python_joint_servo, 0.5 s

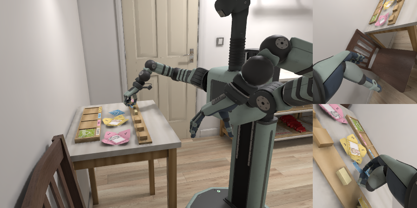R joints 124 102 78 117 72 8 -76, 404 -456 54, 6 0 -100, 100 -1 6, 2, tips 14 28 91, 15 49 92, 5 37 59, -8 34 53. L joints 164 66 44 108 65 -32 -81, 436 304 202, -1 0 -100, -77 64 1, 81, tips 13 10 103, 18 -89 104, 3 -89 105, -11 -90 102. Torso joints 590. Base. Camera 821 741 476, -42 -85 -31, -89 45 -3
right.servo_j([2.159, 1.785, 1.353, 2.046, 1.260, 0.134, -1.323])
right.gripper.move(0.002)
right.move_thumb(0.014, 0.028, 0.091)
right.move_index(0.015, 0.049, 0.092)
right.move_middle(0.005, 0.037, 0.059)
right.move_ring(-0.008, 0.034, 0.053)
left.servo_j([2.868, 1.148, 0.764, 1.890, 1.132, -0.559, -1.406])
left.gripper.move(0.081)
left.move_thumb(0.013, 0.010, 0.103)
left.move_index(0.018, -0.089, 0.104)
left.move_middle(0.003, -0.089, 0.105)
left.move_ring(-0.011, -0.090, 0.102)
torso.move(0.590)
base.move(0.000, 0.000, 0.000)

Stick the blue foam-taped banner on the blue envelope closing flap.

right.servo_j([2.070, 1.497, 1.215, 1.353, 1.056, -0.305, -1.937])
right.gripper.move(0.000)
right.move_thumb(0.015, 0.028, 0.090)
right.move_index(0.015, 0.047, 0.091)
right.move_ring(-0.008, 0.034, 0.052)
left.servo_j([2.870, 1.149, 0.764, 1.891, 1.134, -0.560, -1.406])
